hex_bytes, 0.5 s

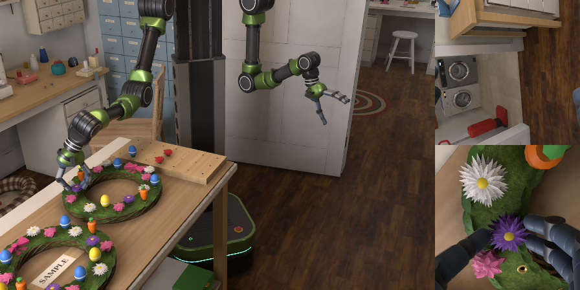R -503 857 1311, 0 100 0, 89 0 45, 32, tips 0 -25 145, 12 24 146, -12 25 147. L 486 747 1700, 60 56 -57, -41 83 39, 126, tips 0 75 145, 12 -74 147, -12 -74 147. Base. Camera 1795, 0 47 88, 100 0 0

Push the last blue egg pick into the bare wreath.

982A29607800800800A548007B880180083F801800840801800800800800800800000800800800800800800800800800800800800
